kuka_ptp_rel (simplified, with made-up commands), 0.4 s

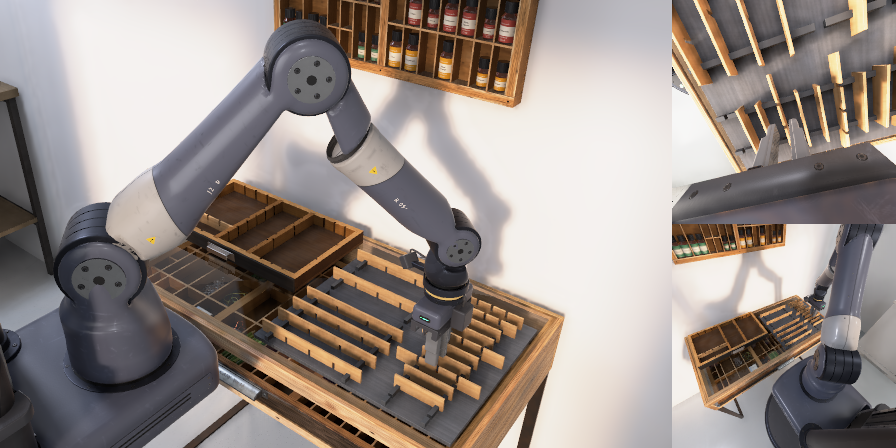R joints 43 52 83 0 45 -133, 414 -333 59, 0 0 -100, 100 -1 0, 17. Torso joints 506. Base. Camera -343 -670 780, 70 50 -51, 60 -80 3

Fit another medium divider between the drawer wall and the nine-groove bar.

PTP_REL {A1 0.54, A2 0.59, A3 -0.90, A4 0.00, A5 0.32, A6 -0.54}
